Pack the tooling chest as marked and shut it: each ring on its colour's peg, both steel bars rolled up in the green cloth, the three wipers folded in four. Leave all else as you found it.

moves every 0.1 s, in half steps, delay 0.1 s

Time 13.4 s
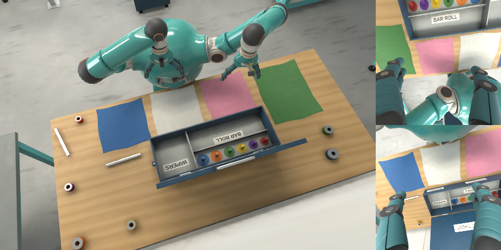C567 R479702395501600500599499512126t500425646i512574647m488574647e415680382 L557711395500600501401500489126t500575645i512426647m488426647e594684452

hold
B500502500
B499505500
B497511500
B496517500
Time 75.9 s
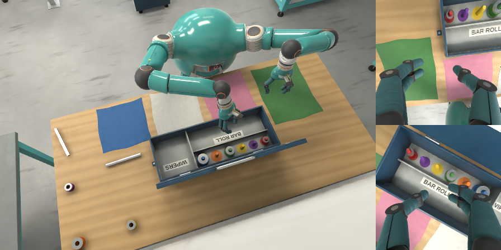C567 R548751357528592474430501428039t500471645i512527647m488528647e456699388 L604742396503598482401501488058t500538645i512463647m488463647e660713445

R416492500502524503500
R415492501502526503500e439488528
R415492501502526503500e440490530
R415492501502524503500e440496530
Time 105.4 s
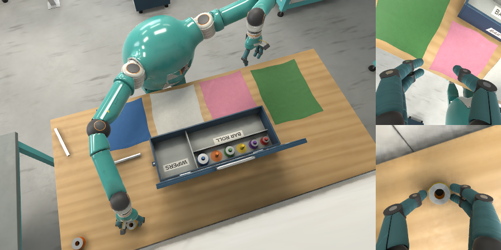C567 R440787252501594466400500496044t500469645i512530647m488530646e412724341 L581742441512598487424501435058t500538645i512463647m488463647e600713512

Rt500505500i500499500m500495500
Rt500501500i500499500m500499500
Rt500506499i500495499m500496499
Rt500512496i500490497m500491497
Rt500515495i500487497m500488497
Ri500488497
Rt500515495i500487497m500488497
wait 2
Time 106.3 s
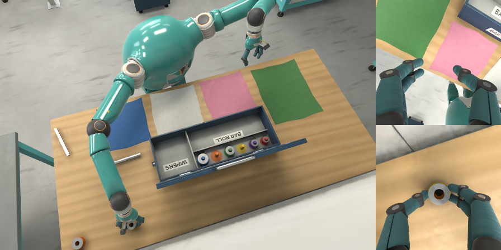C567 R440787252501594466400500496035t500474645i512526646m488526646e412724341 L581742441512598487424501435058t500538645i512463647m488463647e600713512

R500480500i500488497
R498458501
R497434509
R493420519
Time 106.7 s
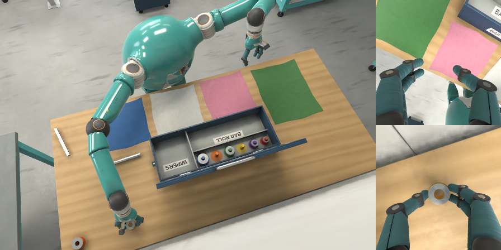C567 R439781252501594466400500496035t500474645i512526646m488526646e412723342 L581742441512598487424501435058t500538645i512463647m488463647e600713512

R488418532
R486426548
R486444562
R485458575502498499500
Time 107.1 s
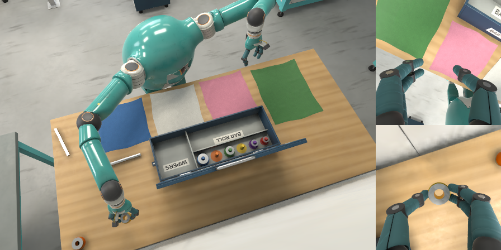C567 R436764263501594465400500496035t500474645i512526646m488526646e400717348 L581742441512598487424501435058t500538645i512463647m488463647e600713512

R486470584502496499500
R486476588503496501500
R486480588503496501500
R486484588502496499500
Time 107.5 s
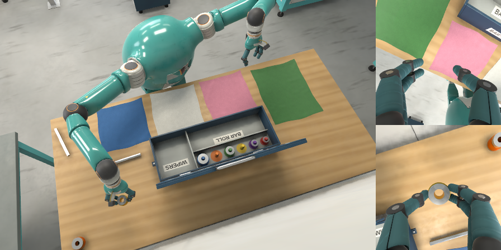C567 R433758281502594466400500494035t500474645i512526646m488526646e385718358 L581742441512598487424501435058t500538645i512463647m488463647e600713512

R486486588502496499500e449520543
R489486589502494499500
R496486589
R504486590503496501500
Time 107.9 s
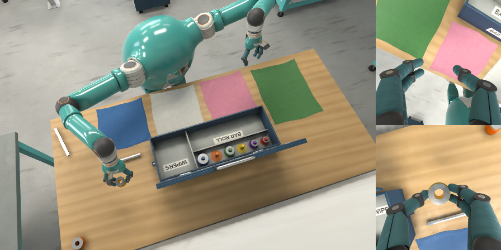C567 R430755300504594465400500491035t500474645i512526646m488526646e375722368 L581742441512598487424501435058t500538645i512463647m488463647e600713512

R519486588503494501500
R533488583503490501500
R548490574503486501500e501504497
R562494562502482499500e512498485
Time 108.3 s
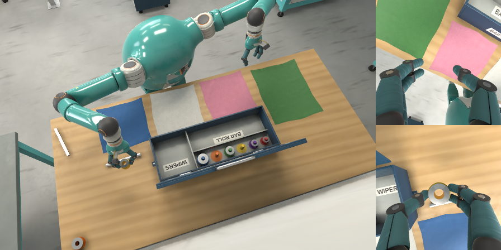C567 R436752318505594466401500484035t500474645i512526646m488526646e372724371 L581742441512598487424501435058t500538645i512463647m488463647e600713512

R576496550502480499500e523486473
R581498540503480501500e532482462
R584498533503480501500
R585500530502482499500
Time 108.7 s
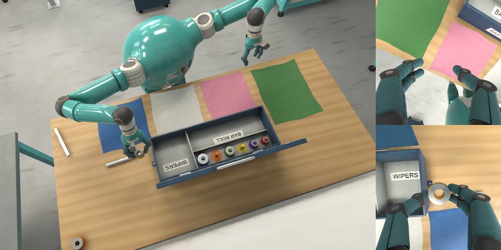C567 R451752326510594467404500471035t500474645i512526646m488526646e376721366 L581742441512598487424501435058t500538645i512463647m488463647e600713512

R585500528502482499500
R585500528500482500500
R585500528499482498500
R585500528499484498500
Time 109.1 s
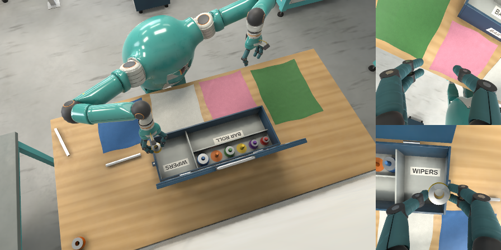C567 R470752333514594469409499459035t500474645i512526646m488526646e387715357 L581742441512598487424501435058t500538645i512463647m488463647e600714512

R585498528500484500500
R585498528502482499500
R586498525502482499500e572474474
R584500526500482500500e577474478
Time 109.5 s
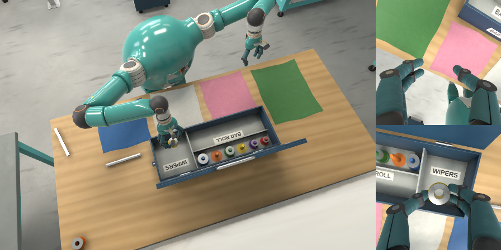C567 R491752340518594472416500446035t500474645i512526646m488526646e407708348 L581742441512598487424501435058t500538645i512463647m488463647e600714512

R585498528499482498500e576478481
R586500525499482498500e578482484
R586502522499482498500e578486487
R585506521500482500500e578488492
